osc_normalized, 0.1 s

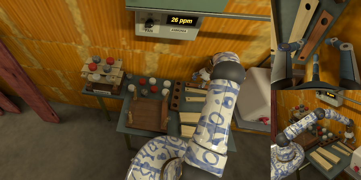R 689 -93 845, 16 2 -99, 98 11 16, 57, tips 0 -36 147, 32 18 147, -32 18 146. Base. Head 18 55. Camera 9 173 1556, 55 17 -82, 30 -95 0

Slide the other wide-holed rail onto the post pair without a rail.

[0.002, -0.001, -0.004, 0.000, 0.000, 0.000, 0.19, 0.000, 0.000, 0.000, 0.000, 0.000, 0.000, 0.000, 0.000, 0.000, 0.000, 0.000, 0.000, 0.000, 0.000]
